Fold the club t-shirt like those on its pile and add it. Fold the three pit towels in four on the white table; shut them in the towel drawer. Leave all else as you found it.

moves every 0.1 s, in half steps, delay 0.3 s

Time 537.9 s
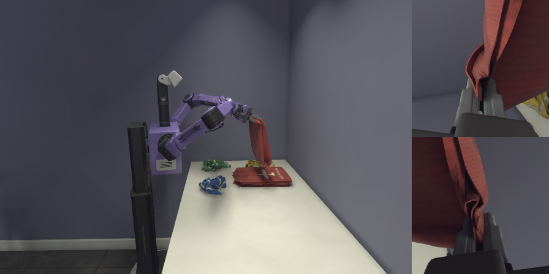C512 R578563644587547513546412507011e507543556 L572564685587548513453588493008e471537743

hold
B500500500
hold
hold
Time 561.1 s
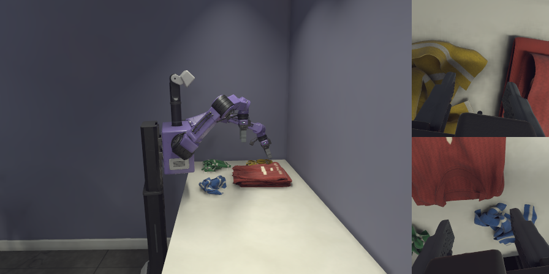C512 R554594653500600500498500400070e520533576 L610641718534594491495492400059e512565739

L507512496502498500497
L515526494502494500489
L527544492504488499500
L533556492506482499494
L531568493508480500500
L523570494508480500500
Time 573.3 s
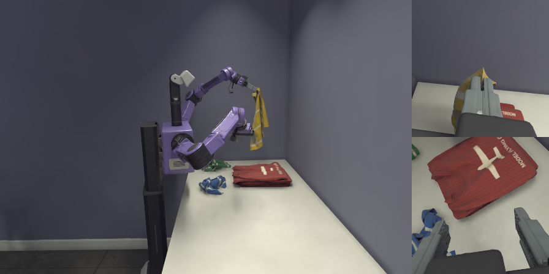C512 R553585610530573561590500456080e491576514 L583521701586551492491500400002e475532749

R498512500511500493500 L512520421500508508500
R500508500507500496500 L509514442
R498504500 L505508468499504502500
R499502502502500500500
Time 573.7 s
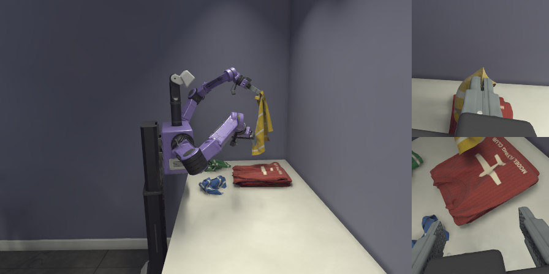C512 R553587610533567567590500456090e486581513 L586525685582556489486501401002e480528741

hold
hold
hold
hold
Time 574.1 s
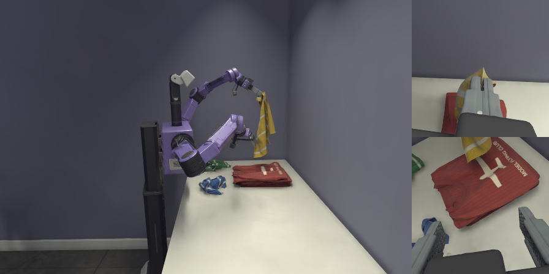C512 R553588610533565569590500456090e484583512 L586526679581557487484500401002e483527736

L500500500
hold
hold
B499500504
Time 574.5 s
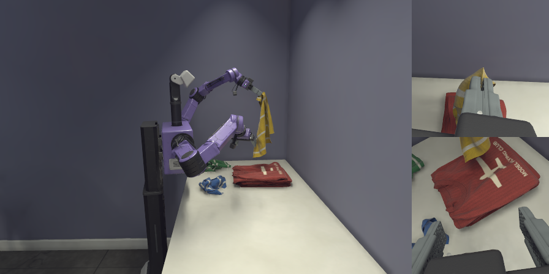C512 R553588610533565569590500456090e484583512 L586526679581557487484500401002e483527736

B496500513
B493500525
L495498503 B489500537
B486499547
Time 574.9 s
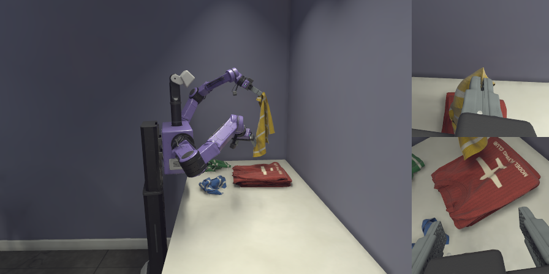C512 R553588611533565569590500457090e484583512 L586526680581557488485500401002e482527736

R499498502 B483499557
R499498502 L497498503 B481499564
B480499569
B478498574
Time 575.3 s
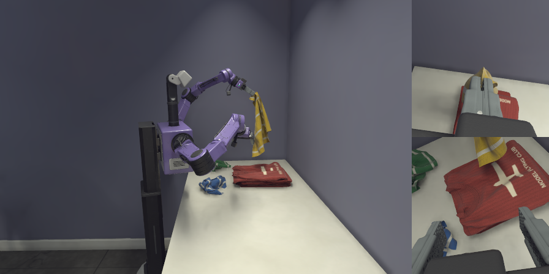C512 R551588623524565572595500468090e493583516 L575526696582557498497500400002e468527739

R499500502500498500500 B477498578
B477498578
B477498576
L500500500 B478498573
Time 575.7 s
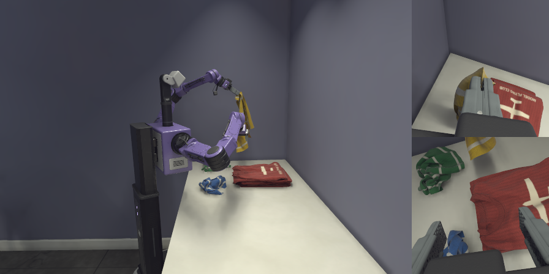C512 R543588645508565576599500489090e510583527 L552526722581557515518500402002e439527741

R501500498 B479499569
B481499563
B483499557
L501500498 B486499548
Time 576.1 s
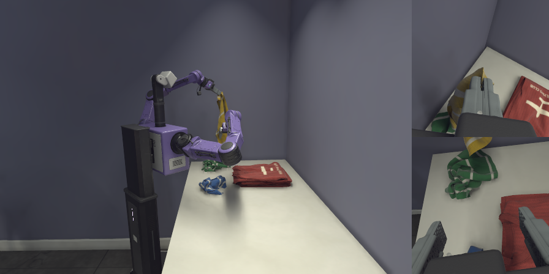C512 R530588665490565576599500513090e525583544 L520526742575557533540500408002e406527734

B489499537
R501500498 B493499526
L506500499 B496499515
R503500497500502500500 B496499505
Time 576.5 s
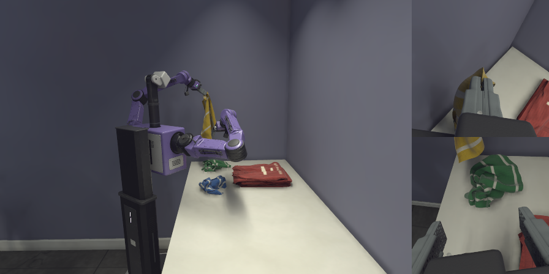C512 R519588676479565573596500527090e533583558 L498526751570557544553500415002e383527725

B490499500
B478500499
B465500498
L491492488 B454500498
